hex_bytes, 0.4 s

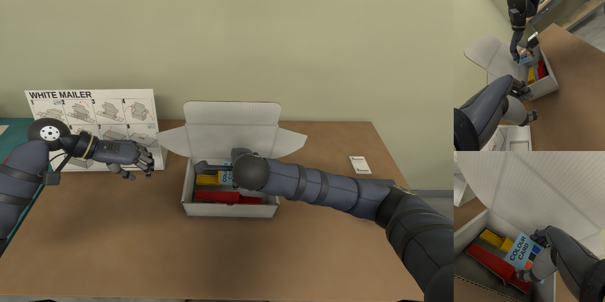R 26 539 334, -5 100 4, 4 -4 100, 60, tips 15 5 125, 21 83 126, 4 76 125, -12 81 122, -27 86 109. L -248 510 311, 16 99 2, -97 16 -16, 30, tips 15 -24 125, 21 -69 125, 4 -69 125, -13 -70 122, -28 -72 109. Base. Head 0 52. Camera 1483, 0 79 62, 100 0 0

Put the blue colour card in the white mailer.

882857B297FA8087C68788008008008008008008008008008008008007EE7FB809800800800800800800B07800800800800800800800800800800800800800800800800800800800800
